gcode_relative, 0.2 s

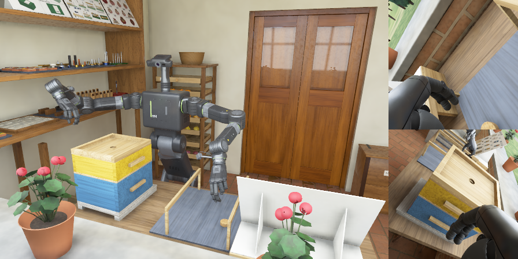R 481 -329 386, 0 0 -100, 9 100 0, 36, tips 15 21 124, 23 72 126, 7 72 125, -10 41 66, -21 39 59. L 526 573 157, -2 27 -96, -100 -7 0, 54, tips 15 -13 125, 23 -81 126, 6 -81 126, -10 -40 66, -22 -39 60. Base. Camera 1601 919 785, -88 -39 -27, -41 91 1

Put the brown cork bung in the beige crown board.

T1 G91 G1 X0.0 Y0.0 Z0.0 A0.0 B0.0 C0.0 S35.7
T2 G91 G1 X-0.7 Y3.5 Z-31.0 A-0.1 B0.2 C0.2 S54.0
